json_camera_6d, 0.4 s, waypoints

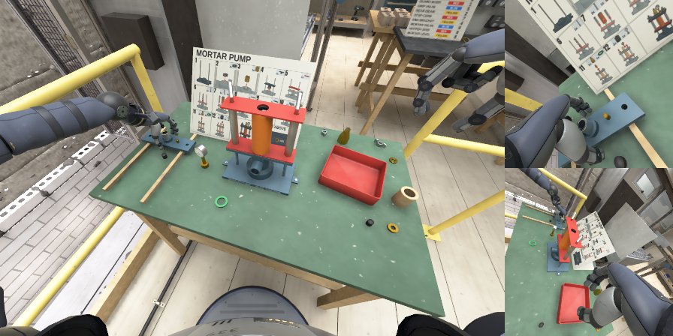R 292 -83 290, -1 64 77, -56 -64 52, 37, tips 15 21 124, 23 73 125, 6 73 126, -10 40 66, -22 39 60. L -315 -109 701, 0 64 77, -31 73 -60, 70, tips 15 -4 125, 24 -89 126, 6 -89 125, -10 -40 66, -21 -39 59. Base. Camera 1261, 0 -64 -77
{"right": {"position": [0.292, -0.083, 0.290], "rotation": [-0.825, 0.432, -0.363, -0.565, -0.638, 0.524], "gripper": 0.037, "thumb": [0.015, 0.021, 0.124], "index": [0.023, 0.073, 0.125], "middle": [0.006, 0.073, 0.126], "ring": [-0.010, 0.040, 0.066], "little": [-0.022, 0.039, 0.060]}, "left": {"position": [-0.315, -0.109, 0.701], "rotation": [0.950, 0.240, -0.199, -0.312, 0.733, -0.605], "gripper": 0.070, "thumb": [0.015, -0.004, 0.125], "index": [0.024, -0.089, 0.126], "middle": [0.006, -0.089, 0.125], "ring": [-0.010, -0.040, 0.066], "little": [-0.021, -0.039, 0.059]}, "base": [0.000, 0.000, 0.000]}

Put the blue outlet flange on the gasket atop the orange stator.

{"right": {"position": [0.292, -0.083, 0.290], "rotation": [-0.825, 0.432, -0.363, -0.565, -0.638, 0.524], "gripper": 0.037, "thumb": [0.015, 0.021, 0.124], "index": [0.023, 0.073, 0.125], "middle": [0.006, 0.073, 0.125], "ring": [-0.010, 0.040, 0.066], "little": [-0.021, 0.039, 0.060]}, "left": {"position": [-0.315, -0.105, 0.705], "rotation": [0.948, 0.250, -0.199, -0.319, 0.734, -0.599], "gripper": 0.068, "thumb": [0.015, -0.006, 0.125], "index": [0.024, -0.088, 0.126], "middle": [0.006, -0.087, 0.125], "ring": [-0.010, -0.040, 0.065], "little": [-0.021, -0.040, 0.059]}, "base": [0.000, 0.000, 0.000]}
